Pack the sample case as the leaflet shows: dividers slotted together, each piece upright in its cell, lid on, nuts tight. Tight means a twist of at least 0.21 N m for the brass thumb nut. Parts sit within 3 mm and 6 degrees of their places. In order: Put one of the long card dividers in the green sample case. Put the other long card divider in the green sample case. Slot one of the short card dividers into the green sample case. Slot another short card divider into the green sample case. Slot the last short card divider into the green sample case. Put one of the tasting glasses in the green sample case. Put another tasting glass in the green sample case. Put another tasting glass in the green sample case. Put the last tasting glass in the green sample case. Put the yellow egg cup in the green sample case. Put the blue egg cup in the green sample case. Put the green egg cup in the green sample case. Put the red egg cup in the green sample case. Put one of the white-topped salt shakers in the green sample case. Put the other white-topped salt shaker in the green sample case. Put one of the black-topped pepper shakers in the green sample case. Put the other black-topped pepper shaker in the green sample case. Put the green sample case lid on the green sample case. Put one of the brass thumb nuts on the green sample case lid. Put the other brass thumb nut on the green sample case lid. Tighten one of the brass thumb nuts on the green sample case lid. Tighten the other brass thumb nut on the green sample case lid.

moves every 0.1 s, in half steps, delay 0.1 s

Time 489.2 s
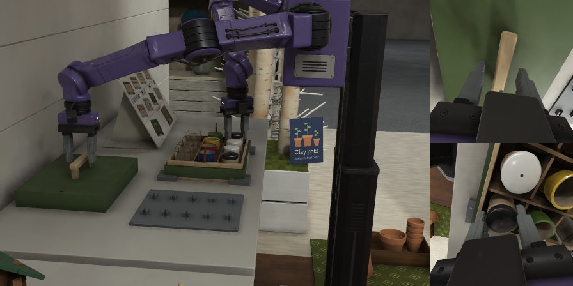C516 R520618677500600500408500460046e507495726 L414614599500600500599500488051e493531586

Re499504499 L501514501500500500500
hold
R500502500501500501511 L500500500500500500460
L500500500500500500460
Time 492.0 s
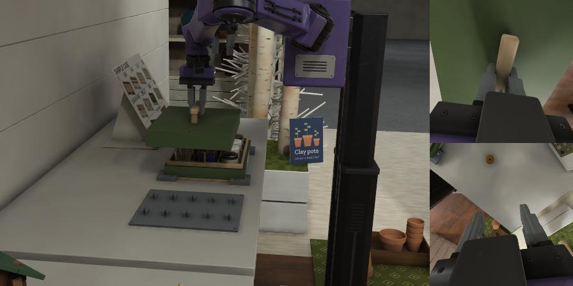C516 R508559748499600498425501566057e571515804 L490587636499600500599501489020e512505559

R508476634503548500500e551584493 L549504599501500499500
R506476630501548499500e548534493 L531520581
R503480616503542497500e540506496 L516544553
R502484588503532497500e527494498 L509564525
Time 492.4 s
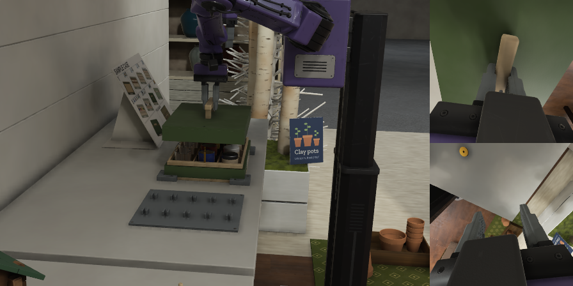C516 R509555772499600498448501585057e579535803 L499589653499600499599500489020e503500574

R500490550504518498500 L502570507500500500500
L499562499
R500498506 L499538499
hold
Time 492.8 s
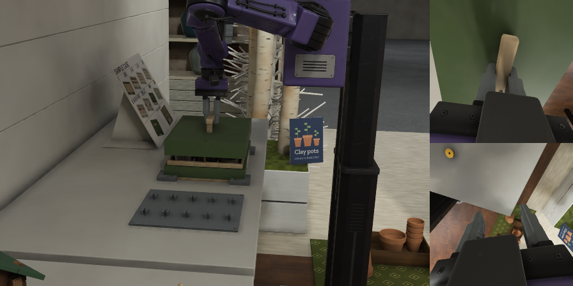C516 R509553780499600500457500590057e582534803 L500600655500600499599500489020e498505580

hold
hold
hold
L501498499
L501500496
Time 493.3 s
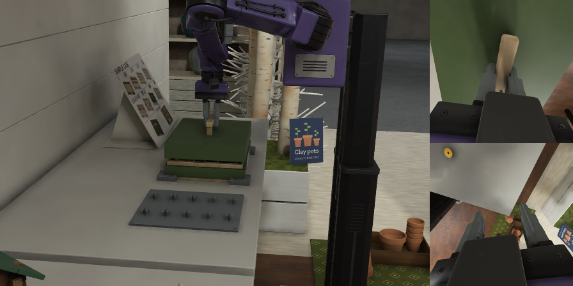C516 R510553781500600500457500590057e582534803 L500601655500600499599500489020e497506581

L503502497501500499500
hold
L501500501
L499500501
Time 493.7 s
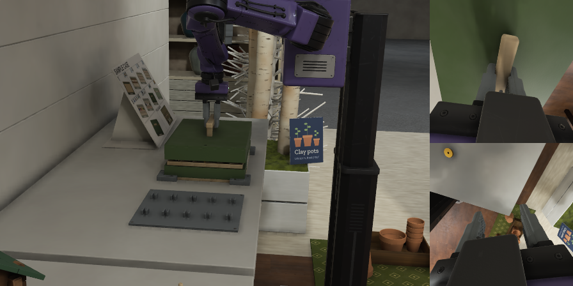C516 R509553781500600500457500590057e582534803 L500602654500600500599500489020e497507580

hold
L499498499
L500498497
L501498496
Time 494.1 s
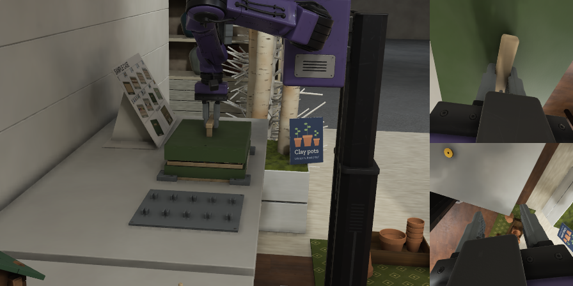C516 R509553781500600500457500590057e582534803 L500602654500600500599500489020e497507581

hold
L504498498
L504498501
L503498503
